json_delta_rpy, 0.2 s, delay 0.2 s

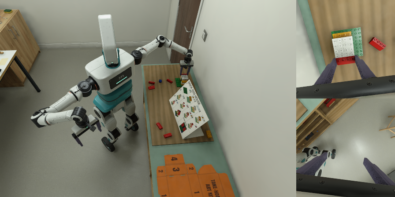R 303 -404 331, 0 0 -100, 0 -100 0, 128. L 258 721 93, 0 0 -100, -69 -73 0, 62. Base. Camera 876 -525 1336, -41 47 -78, 72 69 3

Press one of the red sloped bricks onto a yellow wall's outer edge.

{"left": {"position": {"x": -0.1, "y": 0.0, "z": 2.5}, "rotation": {"roll": 0.0, "pitch": -0.2, "yaw": 0.1}, "grip": 0.59}}
